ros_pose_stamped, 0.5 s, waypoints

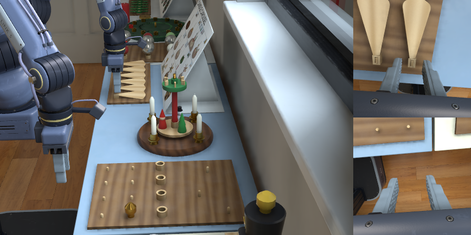R 250 -529 134, 0 0 -100, -1 -100 0, 40. L 334 125 50, 0 0 -100, 0 -100 0, 30. Base. Camera 442 -1518 743, 5 90 -44, 100 -6 -1
right_pose: {position: {x: 0.2501, y: -0.5289, z: 0.1341}, orientation: {x: -1.000, y: 0.003, z: 0.002, w: 0.000}}
right_gripper: {position: 0.0404}
left_pose: {position: {x: 0.3343, y: 0.1247, z: 0.0497}, orientation: {x: -1.000, y: 0.000, z: 0.001, w: 0.001}}
left_gripper: {position: 0.0300}
base: {forward: 0.0000, left: 0.0000, turn_left: 0.000}

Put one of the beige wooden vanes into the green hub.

right_pose: {position: {x: 0.2498, y: -0.5286, z: 0.1342}, orientation: {x: -1.000, y: 0.003, z: 0.002, w: 0.000}}
left_pose: {position: {x: 0.3337, y: 0.1247, z: 0.0239}, orientation: {x: -1.000, y: 0.000, z: -0.002, w: -0.001}}
base: {forward: 0.0000, left: -0.0002, turn_left: 0.000}
